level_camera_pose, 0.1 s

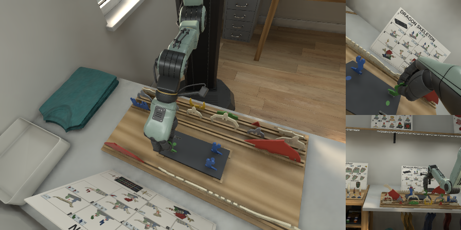R -95 547 238, -4 100 -5, -44 -7 -89, 0, tips 20 45 148, 31 65 150, 8 65 149, -13 51 67. Base. Camera 656, -12 84 53, 99 14 0
R476637310496600495456493411000t500500500i500500500m500500500r500500500 B500500500

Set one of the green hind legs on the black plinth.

R476638310496600494456493411000t501511496i499493497m499494497r500499501
